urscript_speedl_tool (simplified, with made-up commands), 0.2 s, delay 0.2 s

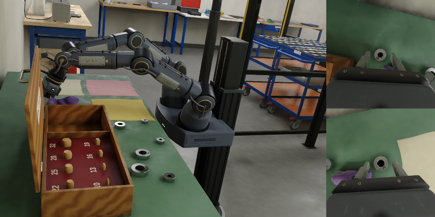R -481 567 1493, -46 88 -9, -21 0 98, 67. L -452 566 1298, -43 88 -19, -42 -1 91, 61. Base. Camera 616, 5 37 93, 99 -12 0

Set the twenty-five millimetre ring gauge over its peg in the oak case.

right: speedl(in_tool([-0.026, -0.001, 0.050, 0.00, 0.00, 0.00]), a=5)
right: rq_move(100)
left: speedl(in_tool([-0.026, 0.000, 0.048, 0.00, 0.00, 0.00]), a=5)
left: rq_move(114)
set_base([0.000, 0.000, 0.00])
